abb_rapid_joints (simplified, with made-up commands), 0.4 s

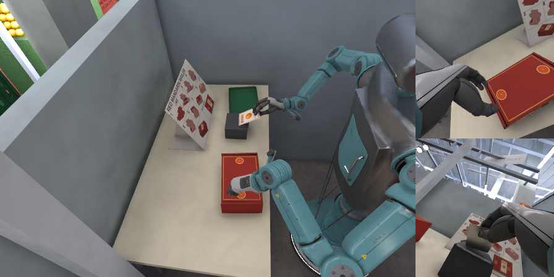R joints 14 71 -53 113 -98 -49 163, 477 -277 128, 80 42 -43, 47 0 88, 0, tips 15 46 123, 21 55 125, 4 58 124. L joints 54 39 -40 116 46 -93 63, 511 168 166, -11 -27 -96, -98 -11 14, 50, tips 15 -14 124, 21 -79 125, 4 -79 126. Torso joints 278. Base. Camera 497 624 952, 17 -65 -74, -98 -15 -10
T_ROB_R: MoveAbsJ [13.7,71.0,-53.0,112.6,-98.3,-48.6,162.8], v10, fine, tool0;
T_ROB_R: g_MoveTo 0.0;
T_ROB_R: Set_thumb [14.9,45.6,123.2];
T_ROB_R: Set_index [20.9,55.1,124.9];
T_ROB_R: Set_middle [4.1,58.5,124.3];
T_ROB_L: MoveAbsJ [54.4,38.9,-39.8,116.3,45.7,-92.9,62.6], v10, fine, tool0;
T_ROB_L: g_MoveTo 49.9;
T_ROB_L: Set_thumb [14.8,-14.4,124.4];
T_ROB_L: Set_index [21.5,-79.3,125.0];
T_ROB_L: Set_middle [3.8,-79.3,125.6];
Set_torso [277.6];
Set_base [0.0,0.0,0.0];

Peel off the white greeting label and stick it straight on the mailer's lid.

T_ROB_R: MoveAbsJ [11.2,81.5,-50.2,125.1,-89.6,-51.0,157.7], v150, fine, tool0;
T_ROB_R: Set_thumb [17.0,57.6,118.0];
T_ROB_R: Set_index [20.2,45.2,120.9];
T_ROB_R: Set_middle [4.2,54.8,122.7];
T_ROB_L: g_MoveTo 49.6;
T_ROB_L: Set_thumb [14.8,-14.9,124.5];
T_ROB_L: Set_middle [3.8,-79.5,125.7];
Set_base [0.0,0.2,0.0];
